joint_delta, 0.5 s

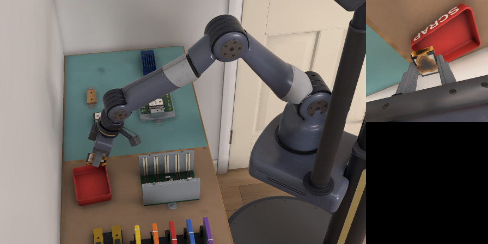R joints -45 52 62 -8 47 22, 523 439 85, 30 16 -94, -47 88 1, 36. Torso joints 482. Base. Camera -256 1214 1245, 38 -61 -69, -85 -53 0

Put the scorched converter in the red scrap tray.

R461548421483532566465
